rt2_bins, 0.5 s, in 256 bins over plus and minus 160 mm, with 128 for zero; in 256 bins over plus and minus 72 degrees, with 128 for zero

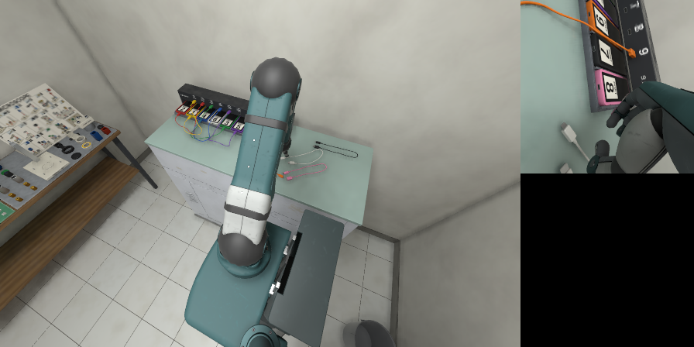R 118 -535 56, -33 -24 -91, 58 -81 0, 12, tips 17 28 106, 17 66 108, 6 44 74. Base. Head -66 55. Camera -31 107 784, 23 -52 -82, -91 -41 0

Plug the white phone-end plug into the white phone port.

0 128 129 95 128 128 128 223 128 128 128 128 128 128 128 128 128 128 128 128 128 128
